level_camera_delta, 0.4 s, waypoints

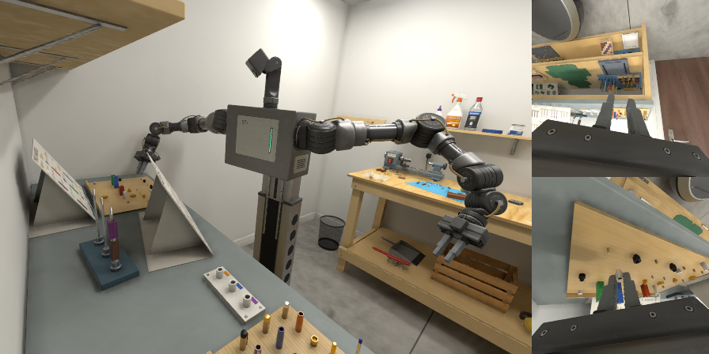R -686 417 1324, -10 79 -61, 99 0 -17, 12. L 557 366 612, -61 74 -28, 35 -7 -93, 22. Base. Camera 1341, 3 28 96, 100 -9 0

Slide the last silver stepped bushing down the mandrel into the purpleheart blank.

R540448360500485495497 L500500500 B500500500
